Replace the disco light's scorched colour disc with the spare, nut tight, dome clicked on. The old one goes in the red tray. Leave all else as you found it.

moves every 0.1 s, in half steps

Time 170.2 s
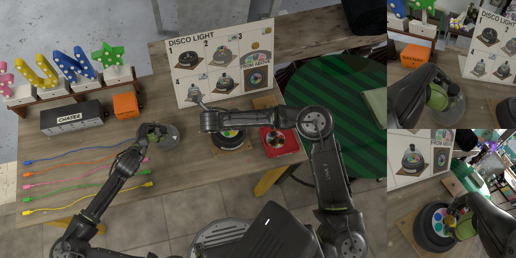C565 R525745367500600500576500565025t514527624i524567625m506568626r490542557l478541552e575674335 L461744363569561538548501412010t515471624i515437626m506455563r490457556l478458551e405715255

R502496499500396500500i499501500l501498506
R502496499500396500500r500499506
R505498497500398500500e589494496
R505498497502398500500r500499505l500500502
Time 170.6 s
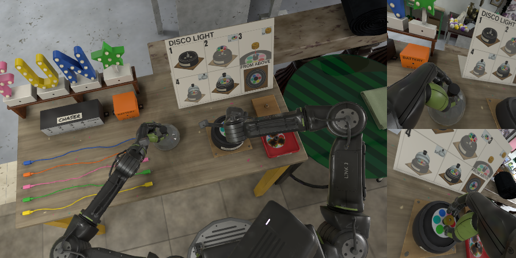C565 R525745366500600499517501599027t514526624i523568625m506568626r490541563l479540557e593671335 L461744363569561538548501412010t515471624i515437626m506455563r490457556l478458551e405715255

R504498499502396500500r500500502l500500502
R504498499500398500500m501500500r500500502e585520489
R504498501500408500500
R504498501500420500500l500500501
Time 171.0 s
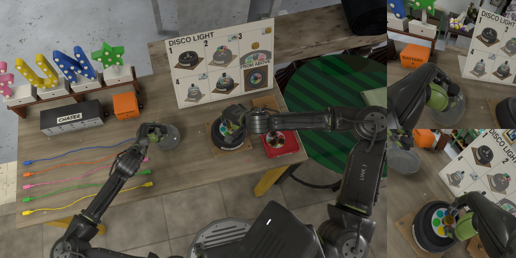C565 R525745366501600500438500578027t514526624i523568625m507568626r490541566l478540559e612674333 L461744363569561538548501412010t515471624i515437626m506455563r490457556l478458551e405715255

R504498501500428500500
R503498503500432500500
R501498502500434500500
R502500500500434500500e514566511
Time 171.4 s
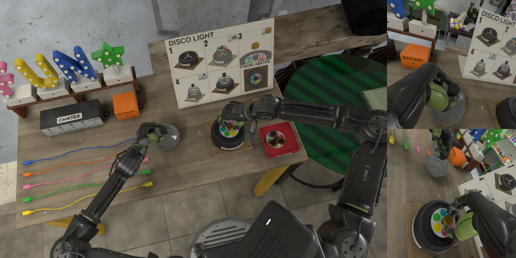C565 R525745367501600500407501537027t514526624i523568625m507568626r490541566l478539560e618681333 L461744363569561538548501412010t515471624i515437626m506455563r490457556l478458551e405715255

R502498499500428500500e500592518
R504500501500420500500e481598520
R504500501500412500500
R502500499500404498500
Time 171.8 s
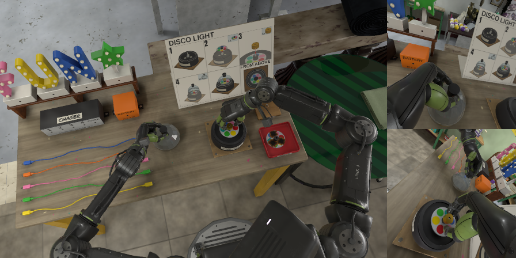C565 R526745367500600500403500475027t514526624i523568625m507568626r490541566l478539560e614699337 L461744364569561538548501412010t515471624i515437626m506455563r490457556l478458551e405715255

R500500498500398498500
R499500498500396500500
R499498498502412500500e407490513
R501498496502452499500
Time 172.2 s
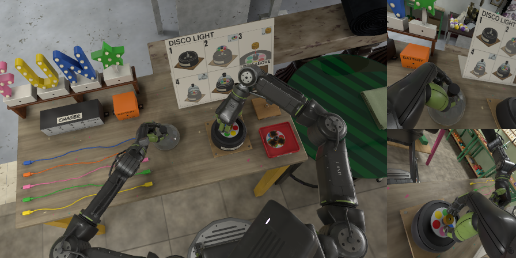C565 R525745367499600500441499420027t514526624i523568625m507568626r490541566l478539560e594701341 L461744364569561538548500412010t515471624i515437626m506455563r490457556l478458551e405715255

R504496499
hold
hold
R502498499500500500500
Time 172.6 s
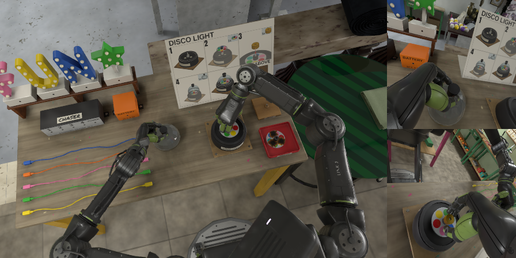C565 R525745367500600500442500418027t514526624i523568625m507568626r490541566l478539560e592700341 L461744363569561538548501412010t515471624i515437626m506455563r490457556l478458551e405715255

Rt501502501i500498501m500496500
R500498498500502500500t501504501i500497501m500494500
R502498499500504500500t500505500i500495500m500494500
R502498499500504500500t500506500i500493500
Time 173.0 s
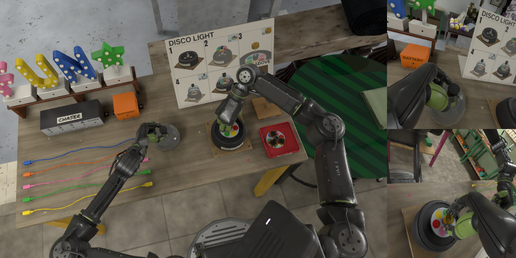C565 R525745367500600500441500419020t515529625i524565626m507564626r490541566l478539560e592700341 L461744363569561538548500412010t515471624i515437626m506455563r490457556l478458551e405715255

R504498499500504500500t500506499i500496499m500500499
R504500499502506500500t501507498m499495498
R502500499502510500500t501514495i499493497m499491496r500500497l501500498
R502498499500528500500t502514495i499492497m499490496
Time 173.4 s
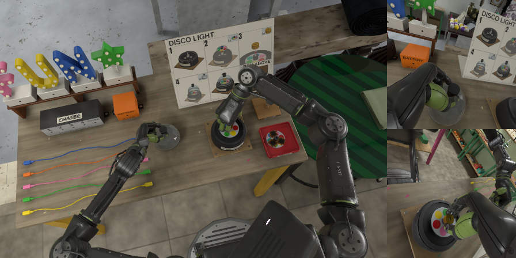C565 R525745367500600500435500424016t515531624i524563625m506563625r490541564l479540558e594701341 L461744363569561538548500412010t515471624i515437626m506455563r490457556l478458551e405715255

R502498499500550500500t502514496i499492498r500500497l501500497e551496494 Le500500502
R504498499500572502500t502514496i498492498m500492498r500500497
R504496499500590502500t502516495i498491497r500500497l500500498
R504496499500594502500t502518494i498490497m500491497r500500497l500500498e577478479
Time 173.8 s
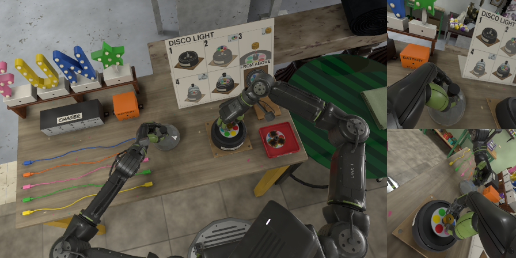C565 R525745367501600500404501472015t515532624i525563625m506562626r490540561l479540556e609700339 L461744363569561538548501412010t515471624i515437626m506455563r490457556l478458551e405715255

R502496499501592502500t503520493i498489496m500490495r500500497l500501498e563458478
R502496499501586502500i497488496l500501498e544446480
R502496499500576502500r500501497l500501498
R500496498500572502500m500491496l500501498
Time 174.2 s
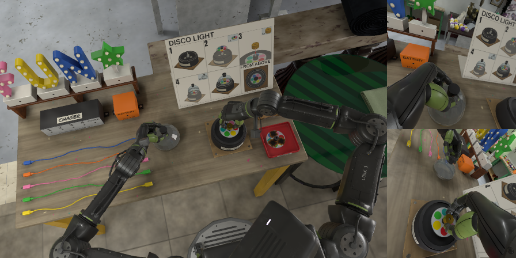C565 R525745367501600500406501533015t515532624i524563625m506561625r490541558l478541553e619690335 L461744363569561538548501412010t515471624i515437626m506455563r490457556l478458551e405715255

R500496498500572502500e496452493
R500496498500572502500r499501499l500501498e482450496
R500496498500570502500
R500496498500578500500
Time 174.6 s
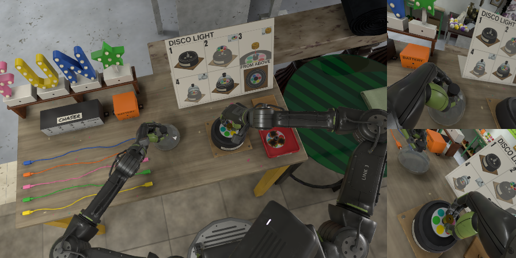C565 R525745366500600500436500577015t515532624i524563625m506561625r490542556l478542551e616680334 L461744363569561538548501412010t515471624i515437626m506455563r490457556l478458551e405715255

R499496498500590500500e440476512 Lt502489497
R499496498500600502500
R499496498500602502500e408482513
R498496500500602500500
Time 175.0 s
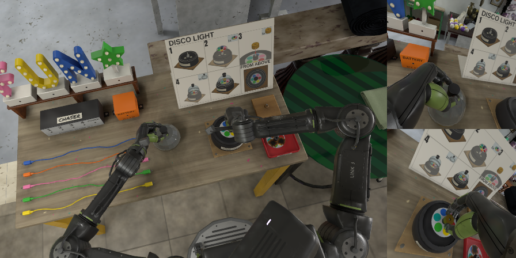C565 R525745366499600500505500600015t514531624i524562625m506561625r490542556l478542551e601676336 L461744363569561538548501412010t516471624i515437626m506455563r490457556l478458551e405715256

R498498500500604500500e398494507
R498498500500604500500
R500498498498604500500
R500498498498604501500
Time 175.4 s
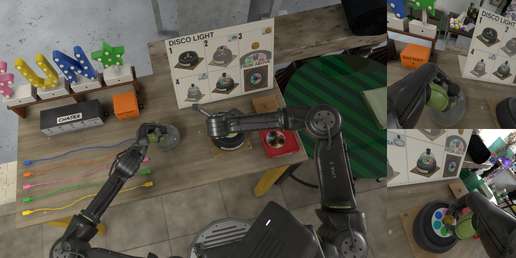C565 R525745366500600500574500567015t513531624i524562625m506562625r490542556l478542551e581677338 L461744363569561538548501412010t516471624i515437626m506455563r490457556l478458551e405715256

R500498498498606501500t506521493i498490497r500501499e420514491
R500498498498604501500e424500484
R500498500500604502500
R500498500498580501500
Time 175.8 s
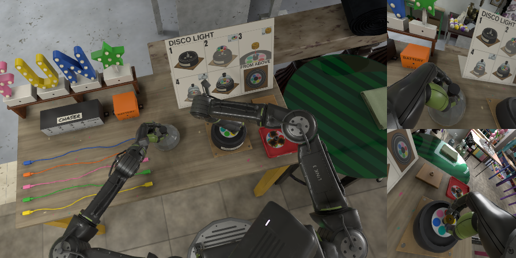C565 R525745367500600501600500498015t513532624i524562625m506562625r490543556l478542550e567680336 L461744363569561538548501412010t516471624i515437626m506455563r490457556l478458551e405715256

R500498498498538501500e481526502
hold
hold
Rt507520493i498488496
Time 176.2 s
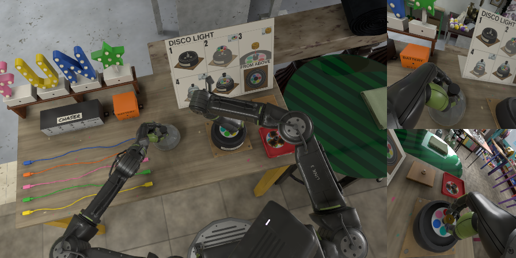C565 R525745367500600501599500488015t513532624i524563626m506562625r490543556l478542550e565683336 L461744363569561538548501412010t516471624i515437626m506455563r490457556l478458551e405715256

R502498499498498500500t503510497i499494498m500495498
R502498499498494500500t499500500i499500500m500499500
R502498499498480501500t499498500i500502500m500502500
R500498498498458501500t500496500i500504500m500504500e511474496
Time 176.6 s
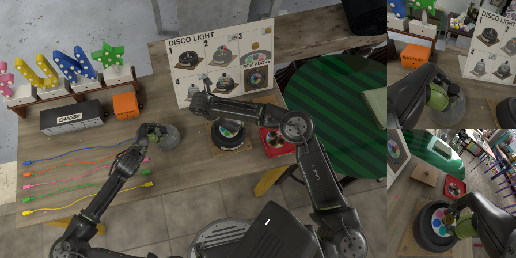C565 R525745367500600501600500495018t513530624i524564626m506563626r490543556l478542550e566683336 L461744363569561538548500412010t516471624i515437626m506455563r490457556l478458551e405715256

R500500498498434500500t501495500i500505500m500506500r500499502l500499501e520458492
R503498497500412500500r500498506l501498505
R503498495500400500500t501498500r500499504l500499504
R503496497500396500500t501499500m501500500l500500504
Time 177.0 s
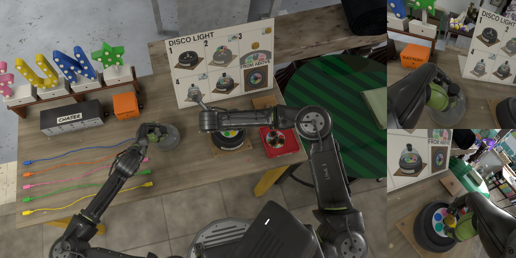C565 R525745367500600500584500554028t514526624i524569626m506569626r490541560l478540554e574674336 L461744363569561538548500412010t516471624i515437626m506455563r490457556l478458551e405715256

R503496497500398500500i500499500r500498503l501499504
R505498497500398498500r500498504l501499504
R504498499500398498500l501499503
R504498499500396500500r500500502e594502495
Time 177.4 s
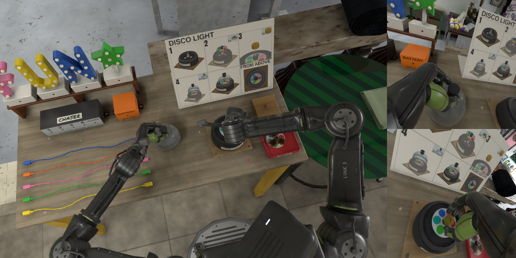C565 R525745366501600500520500598028t514525624i524568626m507569626r490539564l479539559e593672336 L461744363569561538548501412010t516471624i515437626m506455563r490457556l478458551e405715256

R504498499500398500500 Lt500489497
R504498499500398500500r500501501
R504498499500404500500r500501501e575522487
R504498499500418500500
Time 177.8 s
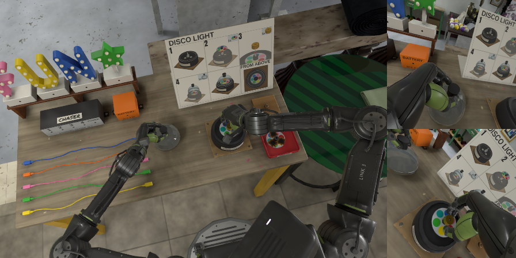C565 R525745366501600500440500580028t514525624i524568626m507569626r490540565l479539559e611675334 L461744363569561538548500412010t515471624i515437626m506455563r490457556l478458551e405715255

R502498500500428502500r500500501
R501498502500430502500
R503498503500432500500
R504498501500434500500e512560511
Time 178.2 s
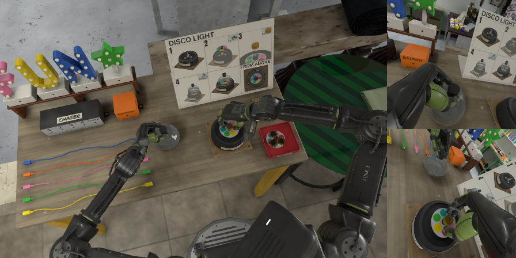C565 R525745366500600500408500539028t514525624i524568626m507569626r490540566l479539559e618681333 L461744363569561538548501412010t515471624i515437626m506455563r490457556l478458551e405715255

R502498500500430500500e502588517
R504500501500420498500e485598519
R504502499500414498500
R502500499500406500500
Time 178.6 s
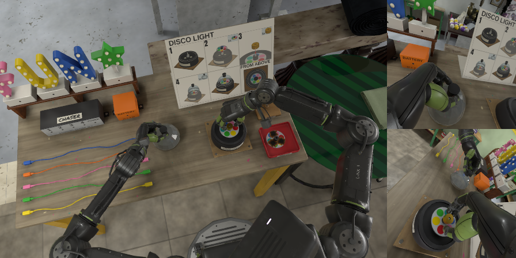C565 R526745367501600500402501479028t514525624i524568626m507569626r490540566l479539559e614698337 L461744364569561538548501412010t515471624i515437626m506455563r490457556l478458551e405714255

R499498498500398500500
R499498498502396499500
R500498498502406499500e400492515
R501498496500444498500
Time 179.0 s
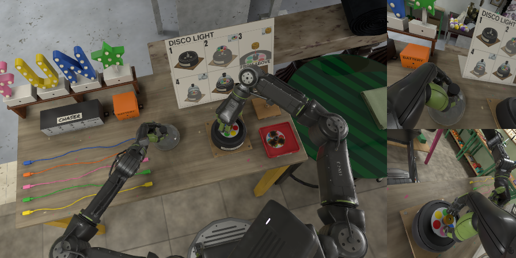C565 R525745367500600500439499420028t514525624i524568626m507569626r490540566l479539559e595701341 L461744364569561538548500412010t515471624i515437626m506455563r490457556l478458551e405714255

hold
hold
R506498499500500500500
hold
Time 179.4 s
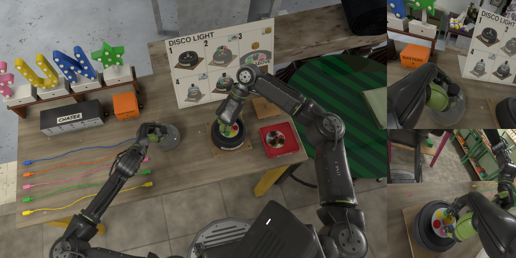C565 R525745367500600499442499418028t514525624i524568626m507569626r490540566l479539559e592701341 L461744363569561538548501412010t515471624i515437626m506455563r490457556l478458551e405714255

hold
R500498500502502500500t501505500i500494500m499494500
R500498500502504500500
R502498499500504500500i500493499m500494499
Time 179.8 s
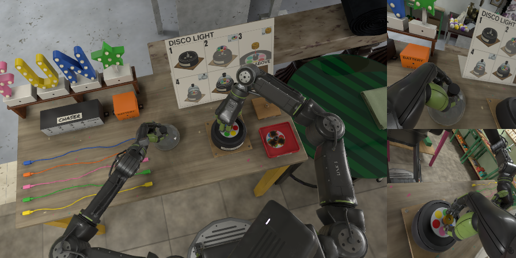C565 R525745367500600500441500419020t515529624i524564626m506564626r490540566l479539559e592701341 L461744363569561538548501412010t515471624i515437626m506455563r490457556l478458551e405714255

R504498499500504500500t500501500i499498499m500494499
R504498499500506500500t500504499i499496499m500497499
R504498499500512500500t501512497i498492498m500494498r500501498l500500498
R504498499500532500500t502519494i498488497m500491496r500500497
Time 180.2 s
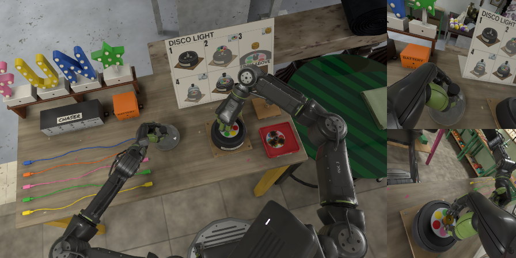C565 R525745367500600500434500425017t515530624i524562626m506563626r490540565l479539558e594701341 L461744363569561538548500412010t515471624i515437626m506455563r490457556l478458551e405714255

R504498501502556500500t503520493i498488496m499490495r500500497l501500497e559496495
R504498501502578500500r500500497
R504498499500594502500r500500497l501501498e587484480
R502498499500594502500r500500497l500500498
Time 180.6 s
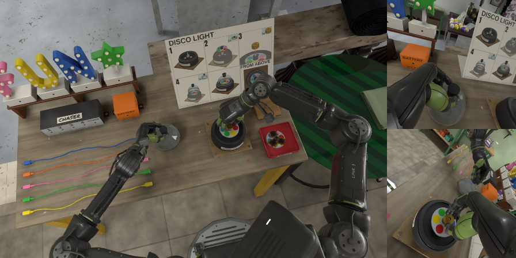C565 R525745367501600500403501476015t515532623i525563626m505562625r490540561l479540555e610699339 L461744363569561538548501412010t515471624i515437626m506455563r490457556l478458551e405715255

R502496499501588502500r500500497l500500498e554458480
R502496499501584502500
R502496499500574502500m501492497r500501497l500501498
R500496498500572502500e509456490
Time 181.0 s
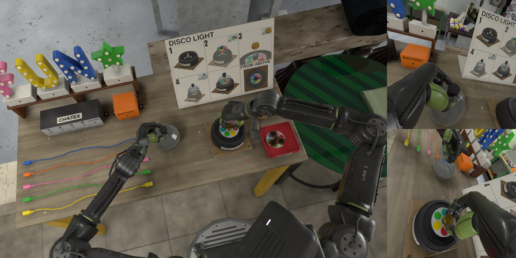C565 R525745367501600500407501536015t515532624i525562626m506561625r490541558l479540553e619690335 L461744363569561538548501412010t515471624i515437626m506455563r490457556l478458551e405715255

R500496498500572502500e494448492
R500496498500570502500i497488496r499501499l500501499
R499496496500572502500e470466503
R499498496500580502500
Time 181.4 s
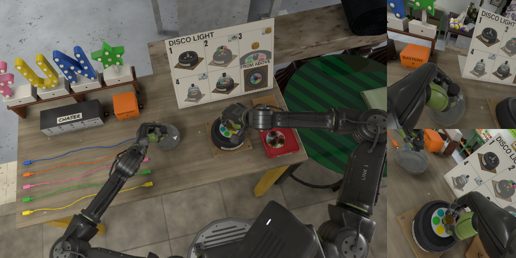C565 R525745366500600500439500579015t514531624i524562626m506561625r490542557l478541552e616681334 L461744363569561538548501412010t515471624i515437626m506455563r490457556l478458551e405715255

R499498498500592500500r500501499l500501499
R499498498498600500500e416478515
R497498497500602502500
R497498497500604502500e401494511
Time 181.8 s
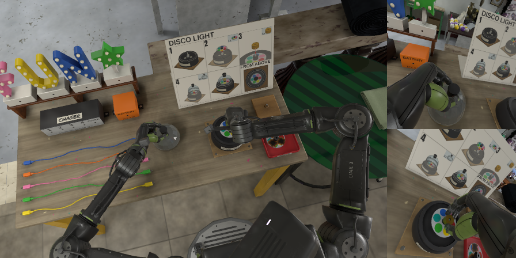C565 R525745366500600500500500600015t513531624i524561625m506561625r490542556l478542551e600677337 L461744363569561538548500412010t515471624i515437626m506455563r490457556l478458551e405715256

R499498498498604501500
R498498500498602500500e405506502
R498498500498604500500t506519494r500501500
R499498498498606501500e417520497
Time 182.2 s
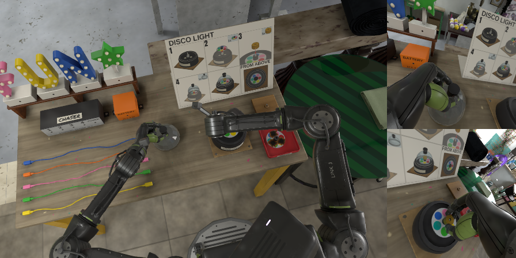C565 R525745366500600501570499571015t512531624i524561625m506561625r490542556l478542551e580678338 L461744363569561538548501412010t515471624i515437626m506455563r490457556l478458551e405715256

R499500498498604501500e421506487
R498500500498602501500t508519493e426502482
R498498500500602502500e442532492
R498498500500572502500
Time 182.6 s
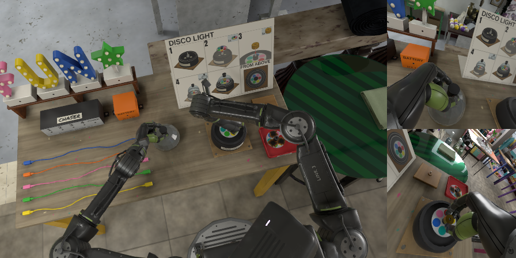C565 R525745366501600501600499501015t513532623i524562626m506562625r490543556l478542551e566682336 L461744363569561538548501412010t515471624i515437626m506455563r490457556l478458551e405715256

R500500500498530501500
hold
R500498498499502504500
hold
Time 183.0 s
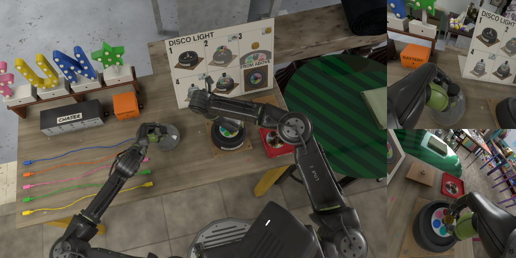C565 R525745366501600500599500487015t515532623i524562626m506562625r490543556l478542551e564684336 L461744363569561538548501412010t515471624i515437626m506455563r490457556l478458551e405715256

R500498500500500502500
Rt505516495m500491496
R500500500500496502500t502507498i499495498m500496498
R502500500500492502500t500499500i500501500m500501500
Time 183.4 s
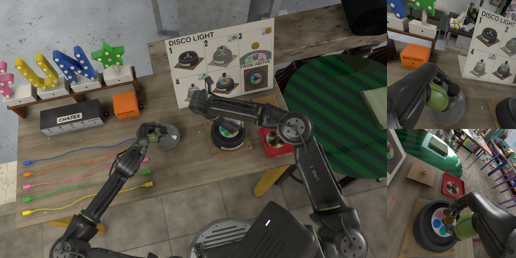C565 R525745366501600501599499490016t515532623i525563626m506563625r490543556l478542551e564684336 L461744363569561538548501412010t515471624i515437626m506455563r490457556l478458551e405715256

R500498500498476501500t500497500i500503500m500503500
R500498498498454501500t500496500i500504500m500505500e513470497
R501500496500428502500
R503498497500408500500t500499500i500502500e544458498
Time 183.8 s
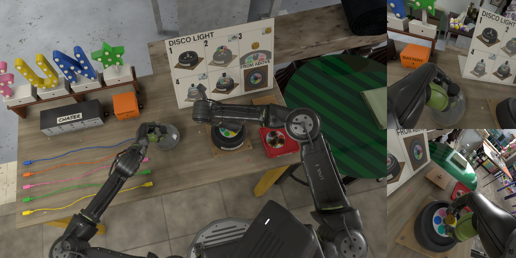C565 R524746367500600501595500532024t514528623i525567626m506568625r490543556l478542551e569678336 L461744364569561538548500412010t515471624i515437626m506455563r490457556l478458551e405715256

R503498495499398498500t500499500i500503500r500499501l500499501
R505496495500398498500i499502500r500500503l500500503
R503496497500398500500t501498501i499501500r500499504l500499504
R502498499500396500500r500497504l501498506
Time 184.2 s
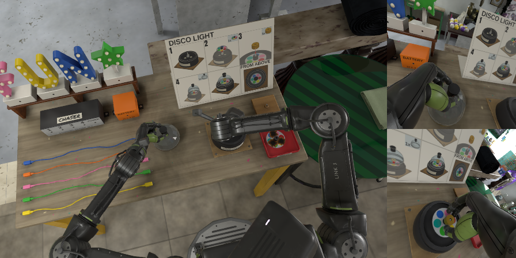C565 R525745366500600500544500590027t515526624i524569626m506568625r490542560l478541554e583672336 L461744363569561538548501412010t515471624i515437626m506455563r490457556l478458551e405715256

R504498499500396500500i500499500r500498505
R504498499500400500500r500500504l500500502e594506495
R504498499500398500500r500501503l500500502
R504498499500398500500r500500502
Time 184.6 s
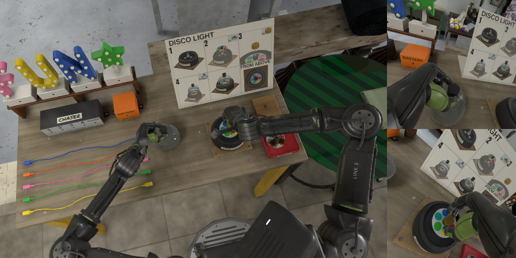C565 R525745366501600500468501595027t515526624i524568626m506568625r490541564l478540559e604673335 L461744363569561538548501412010t515471624i515437626m506455563r490457556l478458551e405715256

R504498499500408500500l501499502e571520488
R504498501500420500500r500499501
R504498501500428500500r500500501
R502498500500432502500
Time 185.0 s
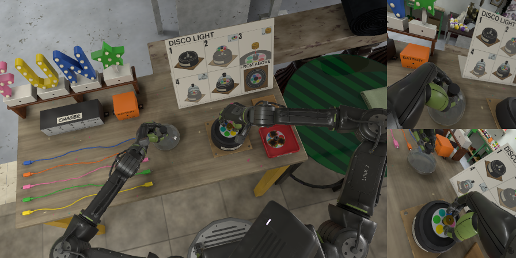C565 R525745366501600500423501564027t515526624i524568626m506568625r490540566l479539560e616678333 L461744363569561538548501412010t515471624i515437626m506455563r490457556l478458551e405715255

R501498502500434502500
R503498503500434500500e509564512 Lt502489497
R504500501500428498500e495592519
R504500499500418500500e476598521
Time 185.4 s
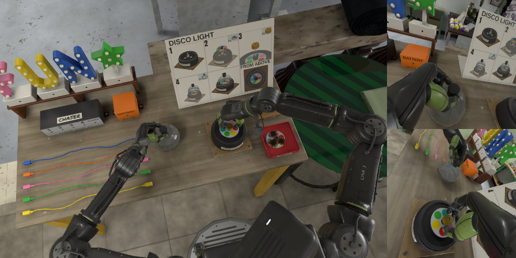C565 R525745367501600500400501509027t515526624i524568626m506568625r490540566l479539560e618691335 L461744363569561538548501412010t516471624i515437626m506455563r490457556l478458551e405715255

R502500499500412500500
R502500499502404499500
R500498498502398499500
R499500498500396498500e395506518
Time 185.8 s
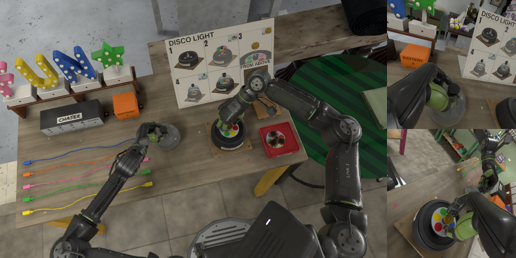C565 R525745367500600500420500440027t515526624i524568626m506568625r490540566l479539560e605702340 L461744363569561538548501412010t516471624i515437626m506455563r490457556l478458551e405715255

R499498498500412500500e402488514
R500496498500452500500
hold
R507498497502498499500
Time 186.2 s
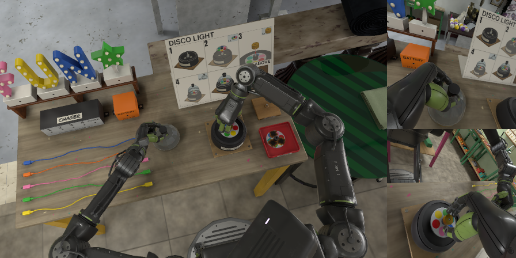C565 R525745367499600499442499418027t515526624i524568626m506568625r490540566l479539560e592701341 L461744363569561538548500412010t516471624i515437626m506455563r490457556l478458551e405714255

R504498499
hold
hold
R502498499500502500500t500505500i500494500m501496500
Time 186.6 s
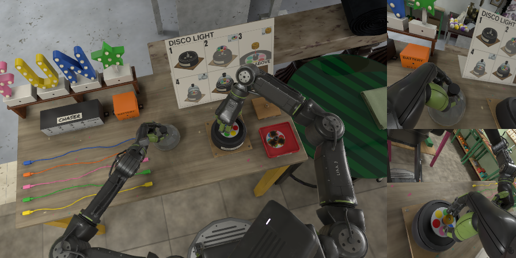C565 R525745367500600500442500418027t515526624i524568626m506568625r490540566l479539560e592700341 L461744363569561538548500412010t516471624i515437626m506455563r490457556l478458551e405714255

R502498499500504500500
R502500499500506500500t500505500i500494499m500496500
R502500499500506500500t500504500i500499499m500496500
R504498499500506500500t500500499i499498499m499500500
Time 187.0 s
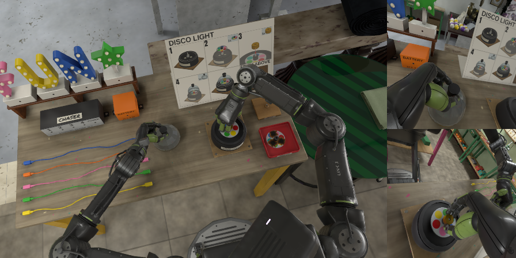C565 R525745367500600500439500421019t515530625i524564625m506564625r490540566l479539560e593701341 L461744363569561538548501412010t516471624i515437626m506455563r490457556l478458551e405714255

R504498499500512500500t501508498i499494499m500497499r500500499l500500499
R502498499500532500500t501514496i498490498m500494498r500500497l500500497
R502498499502554500500t501514496m500493497l501500497e557498495
R504498499502576500500t501514496i498490497r500500497
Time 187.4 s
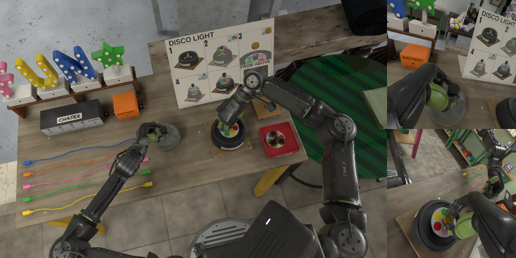C565 R525745367501600500418501443016t515531624i524563626m506562625r490540563l479539557e601701341 L461744363569561538548500412010t516471624i515437626m506455563r490457556l478458551e405714255

R504498499500592502500t502515496i498489497r500500497l501501497e585486481
R502498499499594504500t502517494i498488496m500493497r500500497
R502498499501590502500t503519494m500492497r500500497l500500498e561458477
R502496499501582502500t503520493i498487496m500491497r500500497l500500498
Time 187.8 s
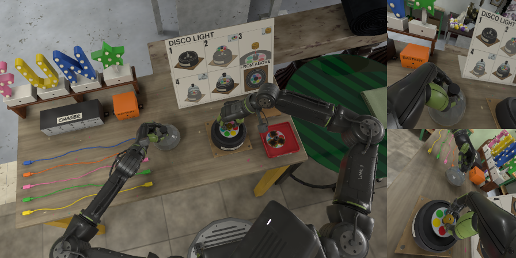C565 R525746366501600500400501508015t514532624i525563626m506562625r490540560l479540554e616695336 L461744363569561538548500412010t516471624i515437626m506455563r490457556l478458551e405714255

R502496499500576502500l500500498e520452486
R500496498500572502500r500501498l500501498
R500496498500572502500e491450494
R500496498500572502500
